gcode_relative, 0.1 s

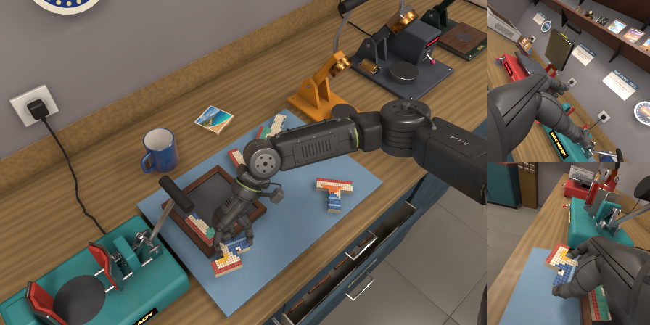R 535 -134 934, -31 31 -90, 71 70 0, 35, tips 13 7 105, 13 71 105, 6 37 53, -8 34 48, -15 28 52. L 457 241 1162, 60 -80 -3, -80 -59 -8, 81, tips 13 10 103, 18 -89 104, 3 -89 105, -11 -90 102, -24 -88 86. Base. Camera 375 203 1700, 23 -57 -79, -93 -37 -1

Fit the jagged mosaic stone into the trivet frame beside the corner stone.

T1 G91 G1 X6.5 Y-3.8 Z-0.5 A-0.1 B0.1 C-4.0 S19.7
